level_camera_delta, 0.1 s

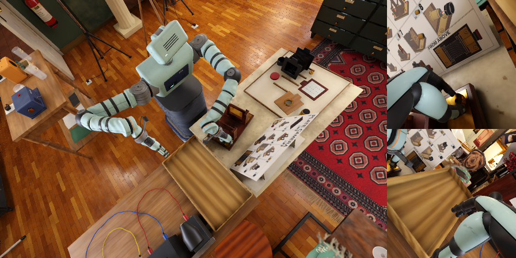R -329 783 263, 0 100 0, 77 0 -64, 81, tips 13 -10 103, 18 89 104, 3 90 105. L -1 991 344, 0 100 0, -95 0 31, 10, tips 14 -25 105, 12 -57 105, 6 -38 58. Base. Camera 1037, -18 89 41, 98 20 0

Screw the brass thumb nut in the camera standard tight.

R500500500500500500500 L500500500500500500490t496490498i503511498m500500499 B500500500
